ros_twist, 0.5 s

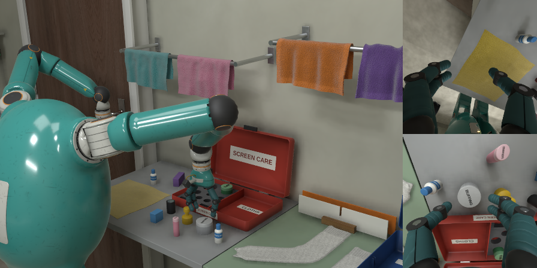R 359 -288 82, 1 0 -100, -1 100 0, 67, tips 0 -43 146, 12 42 146, -12 42 146. L 404 271 154, 1 0 -100, 45 -89 0, 70, tips 0 44 146, 12 -43 147, -12 -43 147. Base. Camera -788 -1342 846, 70 64 -31, 67 -74 -4

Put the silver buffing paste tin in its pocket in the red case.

right_twist: {linear: {x: -0.003, y: -0.006, z: -0.053}, angular: {x: 0.01, y: 0.02, z: -0.02}}
right_gripper: {position: 0.062}
right_thumb: {thumb_x: 0.000, thumb_y: 0.005, thumb_z: 0.000}
right_index: {index_x: 0.000, index_y: -0.004, index_z: 0.000}
right_middle: {middle_x: 0.000, middle_y: -0.006, middle_z: 0.000}
left_twist: {linear: {x: 0.000, y: 0.000, z: 0.000}, angular: {x: 0.00, y: 0.00, z: 0.00}}
left_gripper: {position: 0.070}
left_thumb: {thumb_x: 0.000, thumb_y: 0.000, thumb_z: 0.000}
left_index: {index_x: 0.000, index_y: 0.000, index_z: 0.000}
left_middle: {middle_x: 0.000, middle_y: 0.000, middle_z: 0.000}
cmd_vel: {linear: {x: 0.000, y: 0.000}, angular: {z: 0.000}}
